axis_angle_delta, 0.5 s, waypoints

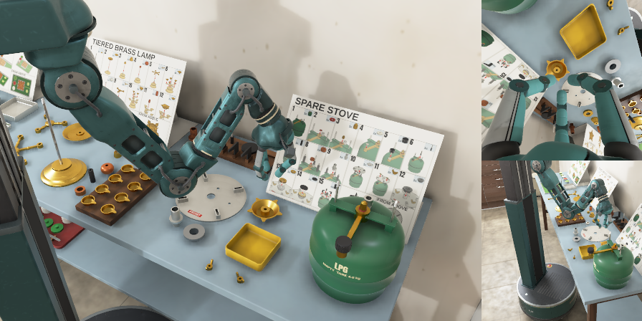R 492 -14 198, -1 1 -100, -88 47 2, 24, tips 0 -20 152, 18 10 153, -17 10 152. Base. Camera 113 -849 928, 27 75 -61, 94 -34 0

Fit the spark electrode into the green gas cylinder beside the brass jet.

position: 0.9 19.5 -5.4; rotation: 0.00 -0.02 1.00 20.0; gripper: 2.4; thumb: 0.0 0.0 0.0; index: 0.1 0.0 0.0; middle: 0.0 0.0 0.0
base: 0.0 0.0 0.0
